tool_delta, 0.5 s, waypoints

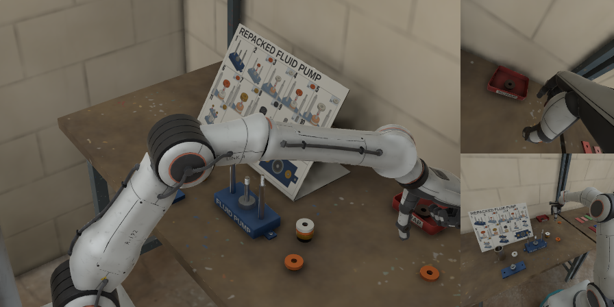R 431 1030 1101, 3 100 1, 95 -3 32, 60, tips 22 11 177, 22 122 178, 9 62 106, -14 57 94, -30 55 84. Base. Camera 1104, 0 60 80, 100 0 0

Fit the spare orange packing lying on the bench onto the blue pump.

R461485499500502457473t501519482i500484485m500500500r500500499l500500499 B500500500
